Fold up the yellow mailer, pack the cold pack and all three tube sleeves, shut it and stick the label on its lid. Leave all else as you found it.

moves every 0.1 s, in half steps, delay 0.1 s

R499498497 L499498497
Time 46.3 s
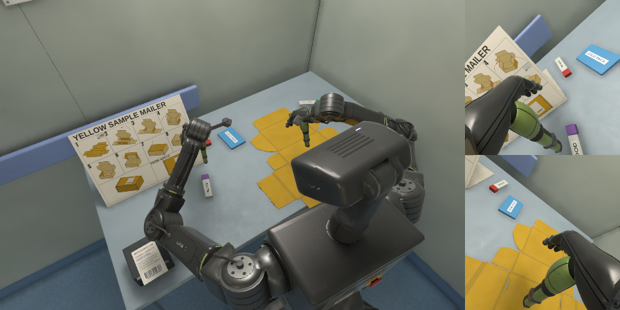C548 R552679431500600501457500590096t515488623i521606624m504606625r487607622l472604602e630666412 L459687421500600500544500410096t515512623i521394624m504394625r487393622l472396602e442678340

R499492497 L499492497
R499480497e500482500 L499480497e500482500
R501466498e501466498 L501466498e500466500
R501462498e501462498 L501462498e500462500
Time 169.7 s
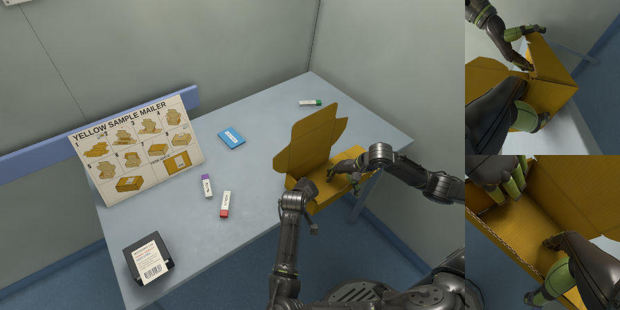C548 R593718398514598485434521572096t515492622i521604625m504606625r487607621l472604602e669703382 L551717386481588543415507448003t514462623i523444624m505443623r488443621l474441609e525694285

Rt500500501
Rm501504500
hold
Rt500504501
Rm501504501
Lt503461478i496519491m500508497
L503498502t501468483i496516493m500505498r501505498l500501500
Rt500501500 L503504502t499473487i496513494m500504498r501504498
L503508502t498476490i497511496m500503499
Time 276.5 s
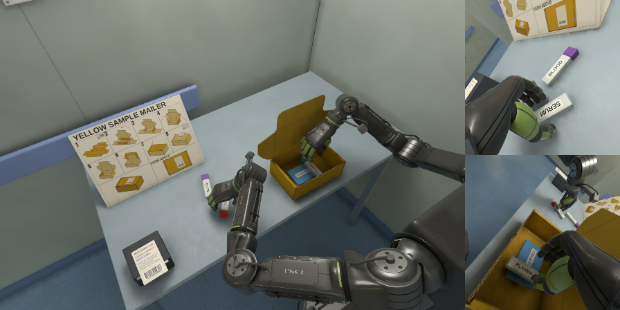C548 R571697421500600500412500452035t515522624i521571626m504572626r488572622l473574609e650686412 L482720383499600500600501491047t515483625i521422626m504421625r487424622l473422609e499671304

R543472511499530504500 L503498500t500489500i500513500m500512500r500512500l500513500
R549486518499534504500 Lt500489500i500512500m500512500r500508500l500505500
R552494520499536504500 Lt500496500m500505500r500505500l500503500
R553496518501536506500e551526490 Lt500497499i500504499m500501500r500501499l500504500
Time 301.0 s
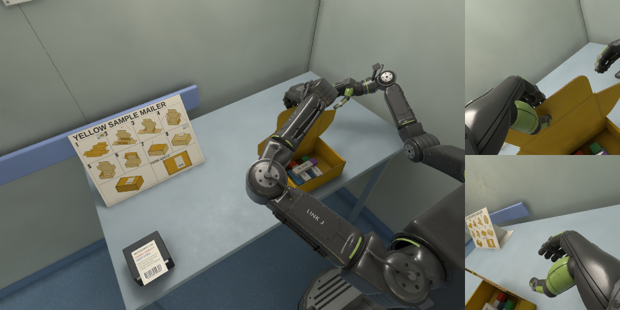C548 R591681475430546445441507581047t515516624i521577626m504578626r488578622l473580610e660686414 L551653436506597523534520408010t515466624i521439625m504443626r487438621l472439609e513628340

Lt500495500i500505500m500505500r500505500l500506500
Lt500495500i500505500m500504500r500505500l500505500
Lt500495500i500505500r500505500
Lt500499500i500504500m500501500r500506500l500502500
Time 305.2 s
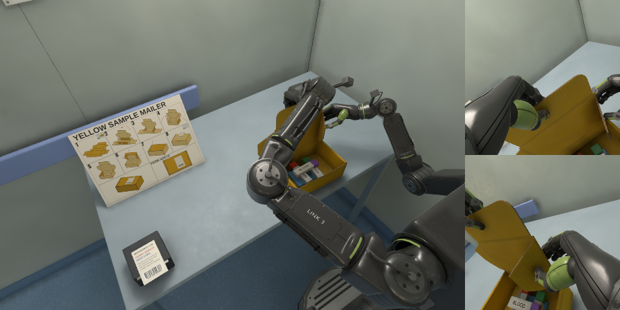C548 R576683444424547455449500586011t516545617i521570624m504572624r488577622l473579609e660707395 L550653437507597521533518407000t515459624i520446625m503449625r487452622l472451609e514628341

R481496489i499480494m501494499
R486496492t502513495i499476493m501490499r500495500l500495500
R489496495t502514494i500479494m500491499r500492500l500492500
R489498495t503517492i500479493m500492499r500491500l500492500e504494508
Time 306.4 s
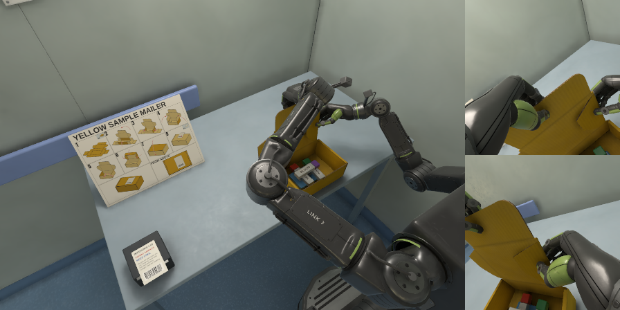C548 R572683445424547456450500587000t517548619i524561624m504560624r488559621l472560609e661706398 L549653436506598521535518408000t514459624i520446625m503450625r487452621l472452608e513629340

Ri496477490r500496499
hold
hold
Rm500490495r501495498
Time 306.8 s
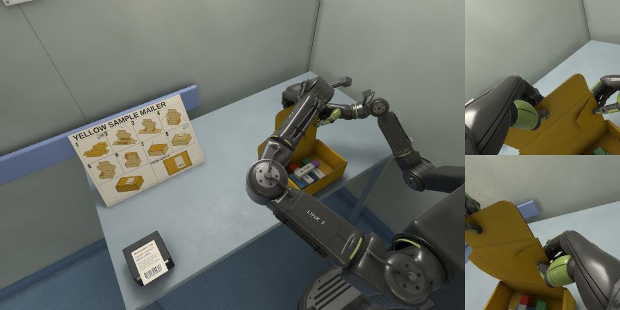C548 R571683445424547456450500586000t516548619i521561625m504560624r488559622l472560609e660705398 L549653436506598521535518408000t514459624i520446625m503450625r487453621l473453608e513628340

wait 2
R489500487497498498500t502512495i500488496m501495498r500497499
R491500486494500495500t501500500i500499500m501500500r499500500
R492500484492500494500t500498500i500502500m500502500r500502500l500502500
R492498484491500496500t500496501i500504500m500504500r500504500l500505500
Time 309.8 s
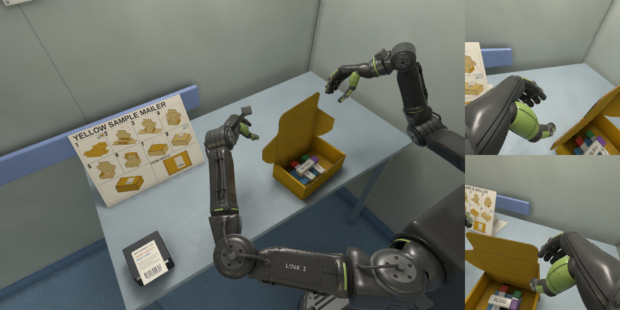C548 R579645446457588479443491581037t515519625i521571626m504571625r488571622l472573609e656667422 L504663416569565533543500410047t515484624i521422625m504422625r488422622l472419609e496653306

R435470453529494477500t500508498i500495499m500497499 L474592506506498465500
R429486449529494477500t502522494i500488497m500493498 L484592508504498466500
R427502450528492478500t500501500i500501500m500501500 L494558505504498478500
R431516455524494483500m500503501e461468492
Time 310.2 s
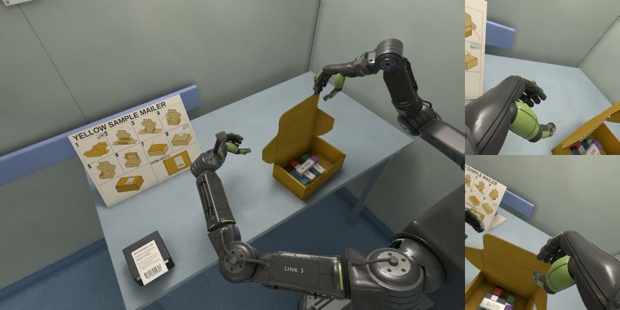C548 R564642437474597497437485576017t516534622i521564624m504567624r488571622l472573609e643656421 L500680417581546535543493410047t515484624i521422625m504422625r488422622l472419609e498665308

R446548466514496491500e482496494 L506496499
R461574479e506520499 L506496499
R480558490e507518500
hold
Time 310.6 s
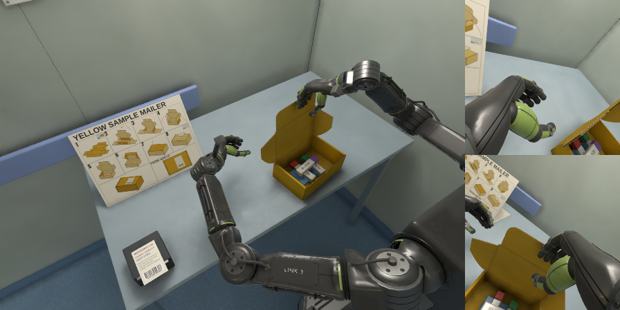C548 R555654432479598504434483574032t515524624i521570625m504570625r488571622l472573609e642657421 L500680417581546536543493410047t515484624i521422625m504422625r488422622l472419609e498666308

hold
Rt500505500i500495500m500495500r499494500l500495500
hold
Ri500495500m500495500r500494500l500495500
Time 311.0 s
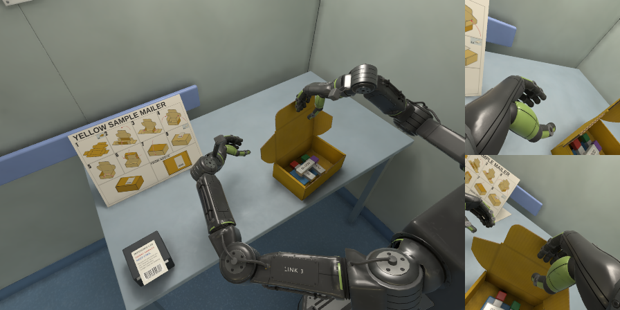C548 R555654432478598503435483574024t515527624i521567625m504567625r487566622l472569609e642657421 L500680417581546536543493410047t515484624i521422625m504422625r488422622l472419609e498665308

Rt500503500i500495500m500495500r500494500l500495500
Rt500503500i500495500m500495500r500494500l500495500
Rt500503500i500495500m500495500r500494500l500495500
Rt500504500i500495500m500495500r500494500l500495500
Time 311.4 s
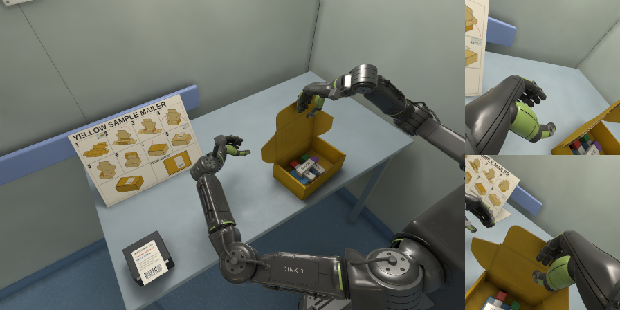C548 R555654432478598503435483574015t515531624i521561625m504560625r487559622l472563609e642657421 L500680417581546536543493410047t515484624i521422625m504422625r488422622l472419609e498665308

Rt500504500i500495500m500495500r500494500l500495500
Rt500504500i500495500m500495500r500494499l500495500
Rt500504500i500494500m500495500l500495500
Rt500504500i500494500m500495500r500498500l500495500
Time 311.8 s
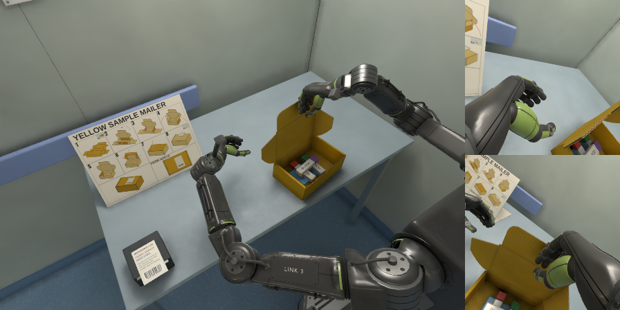C548 R555654432478598503435483574003t515536624i521554626m504554625r487552621l472556609e642657421 L500680417581546536543493410047t515484624i521422625m504422625r488422622l472419609e498665308

Rt500504500
Rt500504500
Rt500505500
Rt500504499i500497499m500499500
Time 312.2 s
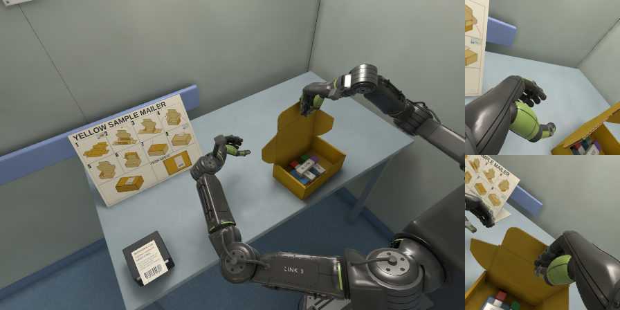C548 R555654432478598503435483574000t515540625i521551626m504551625r487551622l472553609e642657421 L500680417581546536543493410047t515484624i521422625m504422625r488422622l472419609e498665308

Rt502518493i499490496m500495498
Rt501509497i499494498m500498499
Rt500503499i499497499m500500499
hold
Rt500502499i500497499
hold
R503500500i500498499
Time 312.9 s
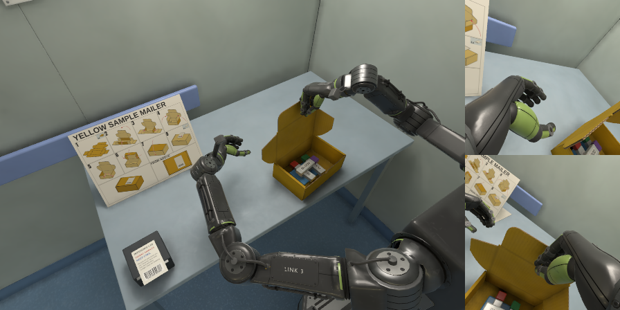C548 R555654432478598503435483574000t514541624i521550626m504550624r487551622l472553609e642657421 L500680417581546536543493410047t515484624i521422625m504422625r488422622l472419609e498665308

R503504500
R503506500
R503504500
Rm500500501
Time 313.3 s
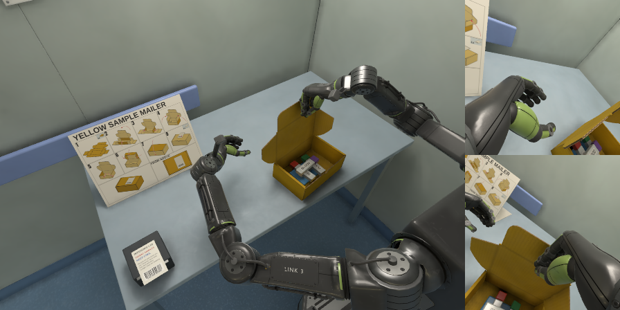C548 R555655432478598503435483574000t514540624i521549625m504549624r487551622l472553609e643658421 L500680417581546536543493410047t515484624i521422625m504422625r488422622l472419609e498665308

Rt501503499
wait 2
Ri500501500
hold
R504498501i501501500 L504496501
Rt501504498
L506496499
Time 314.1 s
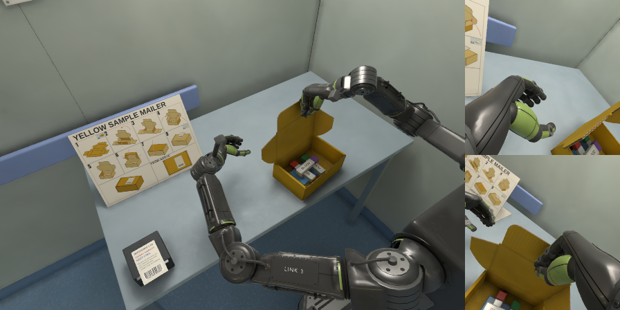C548 R555655432478598503435483574000t514539624i522548625m504549625r487551622l472553609e643658421 L500680417581546536543493410047t515484624i521422625m504422625r488422622l472419609e498665308

hold
Rt500503499
R504492498i500502500
R507466493t500498500i501510502m500505500r500505500l499505501
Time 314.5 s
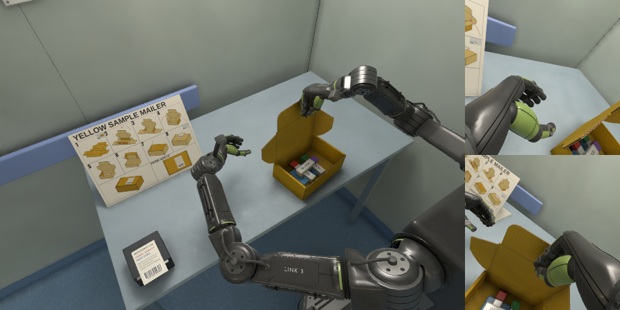C548 R555655432478598503435483574000t514539624i522548625m504549625r487551622l472553609e643658421 L500680417581546536544493410047t515484624i521422625m504422625r488422622l472419609e498665307

R511440491t500488501i501517502m500516502r500512500l499511501
R507434500501496498500t500483501i501520501m500519501r500516500l500517500
R501442513500492497500t500485500i499518499m500514499r501511500l500512500
R499464526497486498500i499510499m500508499r500510500l501508499
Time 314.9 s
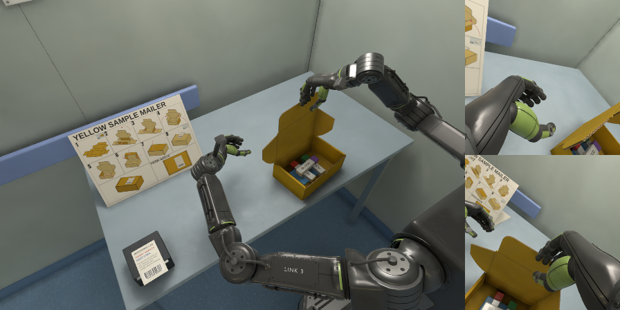C548 R556643432479598503432484572029t514524624i522568626m504568626r487566622l472569610e640649421 L500680417581546536543493410047t515484624i521422625m504422625r488422622l472419609e498665307

R500484534497480498500t501497500l501505499
R503496527498486499500t501500500
Rr500501500l500502500
Ri500499499
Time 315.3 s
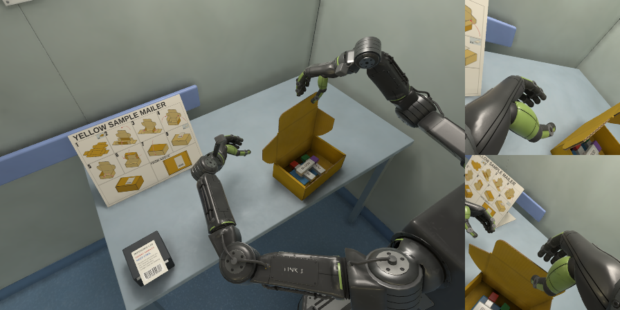C548 R555641438481598499426486565035t515521624i521572626m504571625r487572622l473574609e640647421 L500680418581546536543493410047t515484624i521422625m504422625r488422622l472419609e498665307

hold
hold
hold
hold
L504496501e507520510
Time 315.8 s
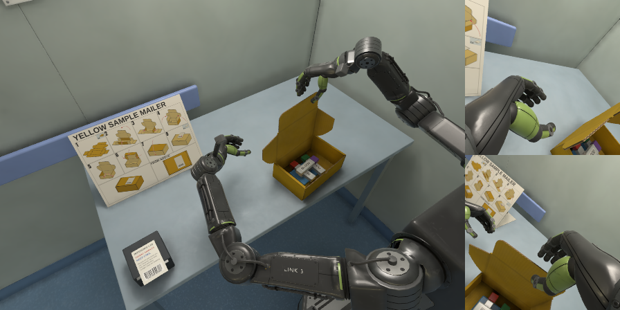C548 R555641437480598499426486565035t515522624i521571625m504571625r487572622l473574609e640648421 L500680417581546536543493410047t515484624i521422625m504422625r488422622l472419609e498665307

Le514536515
Le517540517
Le517536517
Le520536520
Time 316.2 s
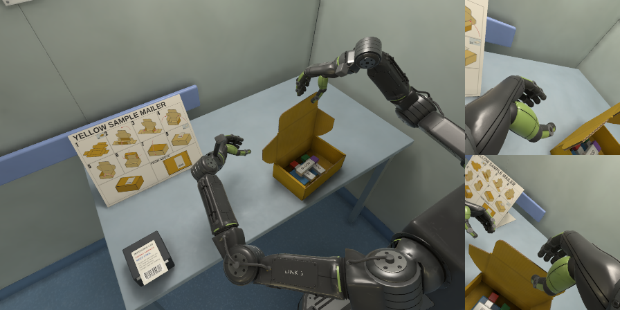C548 R555641437480598499426486565035t515522624i521571625m504571625r487572622l473574609e640648421 L500680418581546536544493410047t515484624i521422625m504422625r488422622l472419609e501673310

Le522536524
Le523534526
L503498500e526534529
Le528530530
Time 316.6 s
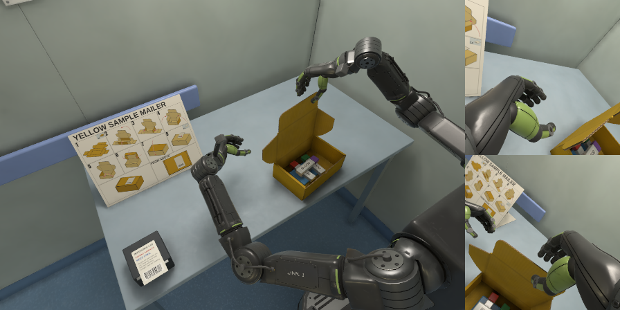C548 R555641437480598499426486565035t515522624i521571625m504571625r487572622l473574609e640648421 L500680418581546536544493410047t515484624i521422625m504422625r488422622l472419609e506681315

Le528528533
Le530526534
Le528520533
hold
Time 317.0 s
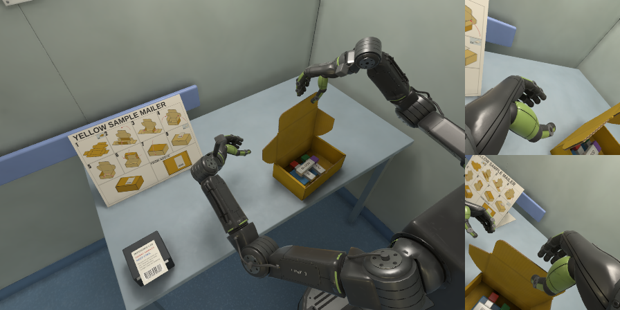C548 R555641437480598499426486565035t515522624i521571625m504571625r487572622l473574609e640648421 L500680418581546536544493410047t515484624i521422625m504422625r488422622l472419609e512686321

hold
hold
hold
R494520505497500498500t500503500i500499500m500499500r500497500l500497500
R485544511495500497500t502517497i499492499m500495499
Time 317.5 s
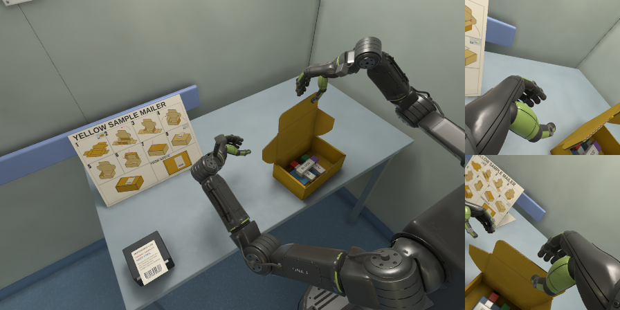C548 R555643438481598498426487566034t515522624i521571625m504571625r487572622l473573609e640648421 L500680417581546536544493410047t515484624i521422625m504422625r488422622l472419609e513687322

R484560508t501507499i499497500m500497499
R492558501t502520494i499490498m500493498
R498534499500500500500t499492502i500503501m500501501
R501510498
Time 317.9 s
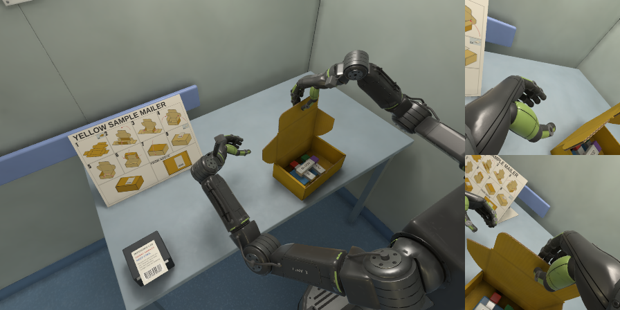C548 R552654439483598497425489566012t516538621i520563624m504566624r487569622l473571609e640655420 L500680418581546536543493410047t515484624i521422625m504422625r488422622l472419609e513687322

hold
Rt500502501i501496500m500495500r500495500l500495500
Rt500505500
Rt500506500i500495500m500494500r500494500l500495500
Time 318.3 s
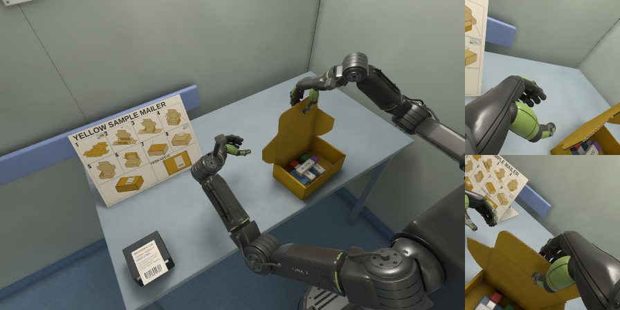C548 R552654439483598497425489566020t515529625i521565625m504564625r487566622l473568609e640655420 L500680418581546536544493410047t515484624i521422625m504422625r488422622l472419609e513687322

Rt500505500i500495500m500495500r500494500l500495500
Rt500504500i500495500m500495500r500494500l500495500
Rt500505500i500495500m500494500r500494500l500495500
Rt500505500i500495500m500495500r500494500l500495500
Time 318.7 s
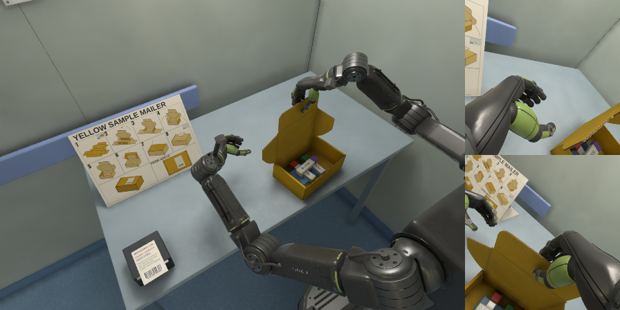C548 R552654439482598497425489566009t515535625i521559625m504558626r487558622l473562609e640655420 L500680418581546536544493410047t515484624i521422625m504422625r488422622l472419609e513687322

Rt500505500i500495500m500494500r500494500l500495500
Rt500505500i500494500m500494500r500495500l500495500
Rt500501500m500498500r500495500l500494500
Rt501517493i499491496m500497497l500494500
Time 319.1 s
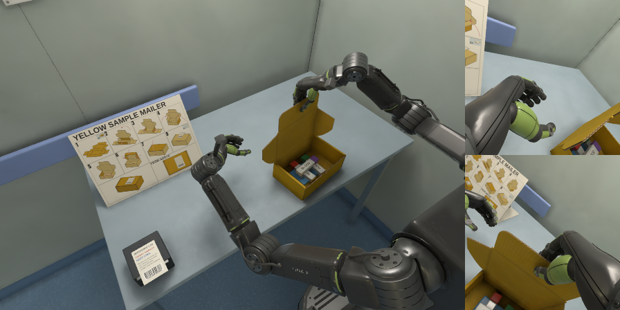C548 R552654439482598497425489566000t515538625i521554626m504552626r487551622l472555609e640655420 L500680418581546536543493410047t515484624i521422625m504422625r488422622l472419609e513687322

Rt504533483i498484492m501493495
Rt506543473i498478487m501489493
R504496498t506539475i499476487r501494497
Ri499475487m500487493r502492496l500499500
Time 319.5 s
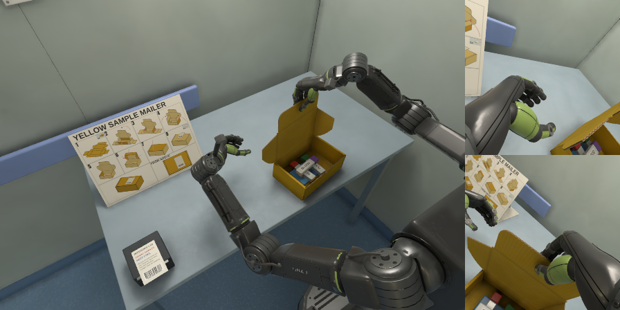C548 R552654439483598497425489566000t516543623i521555625m505552625r487550622l473551609e640655420 L500680418581546536543493410047t515484624i521422625m504422625r488422622l472419609e513687322

Rt505538476r502492496
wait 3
L501498506502502501500
R503496500500502500500 L498496513
R505496496502506501500 L498496516500502500500
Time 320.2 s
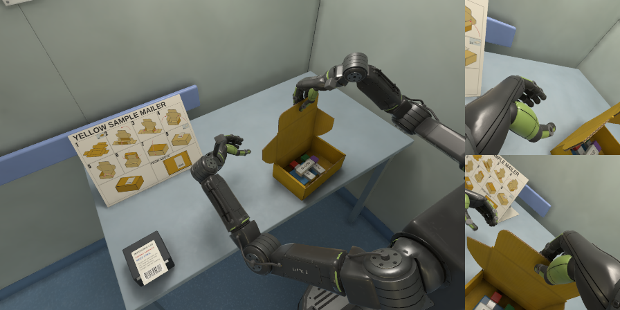C548 R552654438482598497425489565000t517542623i522555625m505552625r488549622l473550609e640655420 L500680419581546535543494410047t515484624i521422625m504422625r488422622l472419609e513685323

R507496493503512502500 L498498516500502500500
R511498491505514503500 L498498516500504500500
R511498491504514505500 L498496516
R509498491504514505500
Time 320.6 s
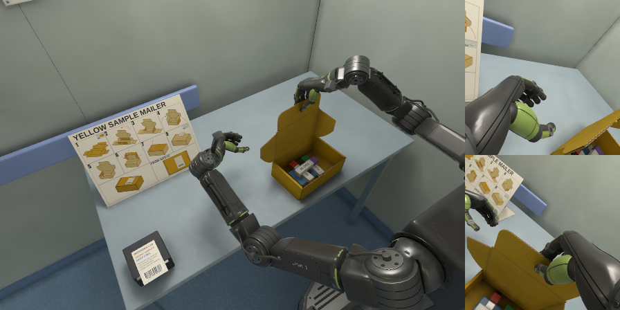C548 R553654437480598501431485571000t517542623i522555625m505552625r488549622l473550609e641656420 L499680422582546533540494409047t515484624i521422625m504422625r488422622l472419609e513682328

R507498493503512502500 L503498502
R505498494502508501500
R503500495
R504504498
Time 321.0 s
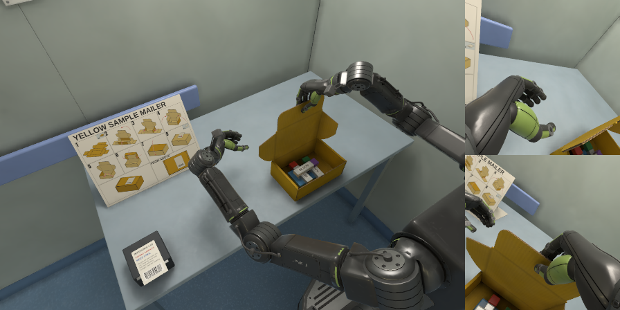C548 R553654436478598504437483575000t517542623i522555625m505552625r488549622l473550609e641657420 L499680423582546533541494409047t515484624i521422625m504422625r488422622l472419609e513682328

R503506500
hold
Rt503538477m500488494
hold
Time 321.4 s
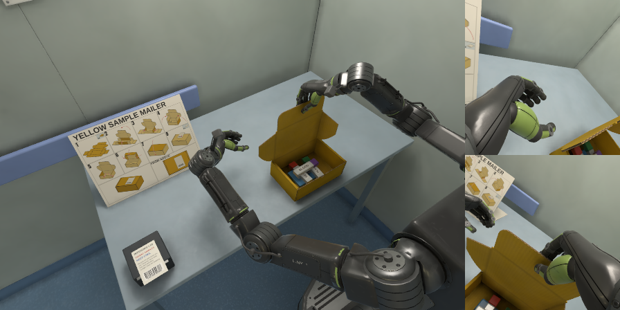C548 R554654436478597504437482575000t517542623i522555625m506552625r488549622l473550609e641657420 L499680423582546533541494409047t515484624i521422625m504422625r488422622l472419609e513682328

hold
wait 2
L500498500
hold
hold
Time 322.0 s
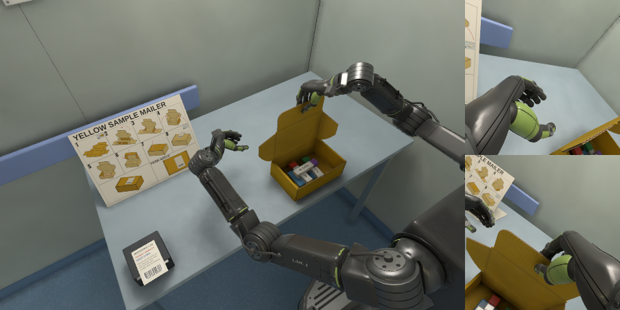C548 R554654436478597504437482575000t517542623i522554625m508552625r488549622l473550609e641657420 L498680423582546533541494409047t515484624i521422625m504422625r488422622l472419609e513681328

hold
L524498507
L546498518
L557498524
L552498517t500503500i500497500m500498500r500497500l500498500
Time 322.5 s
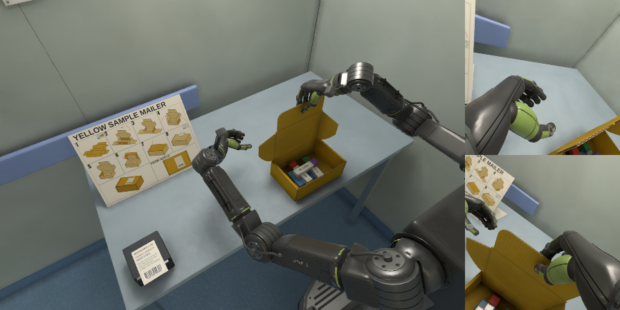C548 R554654436478597504437482575000t517542623i522554625m508552625r488549622l473550609e641657420 L504680426582546533541494409047t515484624i521422625m504422625r488422622l472419609e515684329

L539504486
Rm497487493r501492496 L527510455502500501500t500506500i500494500m500495500r500494500l500495500
L525508444503496502500t500505500m500495500l501497500
L534500453505490504500t500505500i500496500m500495500r500495500l500496500
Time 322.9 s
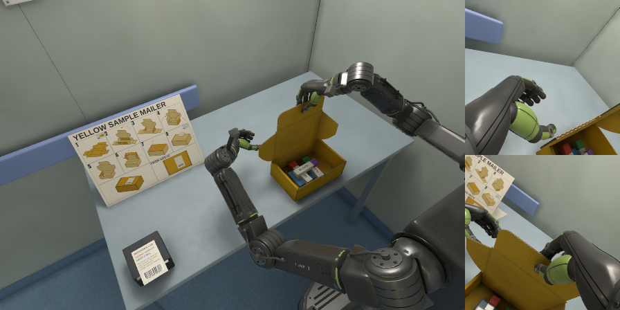C548 R554654436478597504437482575000t517542623i522554625m508552625r487549622l473550609e641657420 L512682422581547534541495409055t515488624i521418625m504418625r487417622l472415609e517692321

L544496465508484503500t500508500i500496500m500495500r500496500l500496500
L551496477508484503500i500498500m500498500r500498500l500500501
Rt503538477m497487492r502491495 L557496492506490502500t500508500m500499500l500499500
L560498506t500501500i500504500m500504500r500504500l500503500
